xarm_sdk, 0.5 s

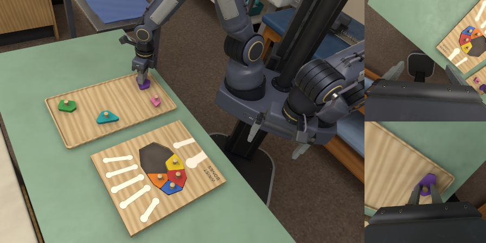R 177 -528 36, -1 0 -100, -100 -2 1, 26. L 444 -37 240, 0 0 -100, 0 -100 0, 110. Base. Camera 946 -198 787, -64 -11 -76, -35 93 16
right.set_servo_cartesian([177.4, -528.2, 36.4, 179.7, 0.1, -88.6])
right.set_gripper_position(204)
left.set_servo_cartesian([444.4, -37.3, 239.8, -179.9, 0.1, 0.0])
left.set_gripper_position(850)
base.move(0.0, 0.0, 0.0)

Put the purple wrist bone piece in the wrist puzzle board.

right.set_servo_cartesian([177.7, -528.4, 36.5, 179.7, 0.1, -88.6])
right.set_gripper_position(3)
left.set_servo_cartesian([444.3, -37.2, 239.9, -179.9, 0.1, 0.0])
